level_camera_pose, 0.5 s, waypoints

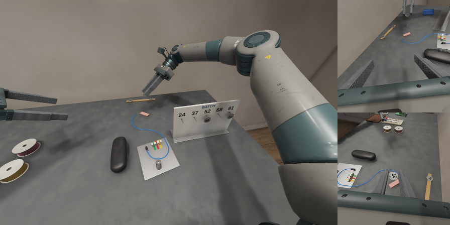R -121 290 531, -67 62 -40, -43 11 89, 31. L -428 260 348, 49 62 62, 76 6 -65, 128. Camera 441, 0 63 78, 100 0 0
R470573383433562460457511589031 L393565337549562562576506435128

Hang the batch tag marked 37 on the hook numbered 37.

R485562353488573433422535552026 L393565337548562562576506435128
